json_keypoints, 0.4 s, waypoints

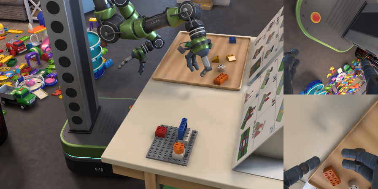R 534 -392 817, 0 -3 -100, -51 86 -3, 39, tips 0 -29 129, 12 28 131, -12 28 130. L 142 211 487, -50 -10 -86, -74 -47 48, 126, tips 0 75 145, 12 -74 147, -12 -74 147. Base. Camera 505 -1519 1478, -14 82 -56, 99 13 -6
{"right": {"points": [533.9, -388.0, 937.4, 549.1, -417.1, 818.3, 518.6, -366.2, 816.7], "thumb": [0.0, -28.8, 129.2], "index": [11.5, 27.8, 130.7], "middle": [-11.5, 27.6, 130.5]}, "left": {"points": [201.7, 222.6, 590.8, 88.0, 176.7, 522.3, 196.3, 245.3, 452.3], "thumb": [0.0, 75.2, 145.4], "index": [11.5, -74.1, 146.5], "middle": [-11.5, -74.1, 146.5]}, "base": [0.0, 0.0, 0.000]}

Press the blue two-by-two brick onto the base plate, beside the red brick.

{"right": {"points": [596.9, -235.7, 933.9, 621.2, -254.7, 814.1, 573.2, -219.5, 813.6], "thumb": [0.0, -28.1, 129.1], "index": [11.5, 27.7, 130.6], "middle": [-11.5, 27.5, 130.4]}, "left": {"points": [201.7, 222.7, 590.8, 88.0, 176.7, 522.3, 196.3, 245.2, 452.2]}, "base": [0.1, -0.1, 0.000]}
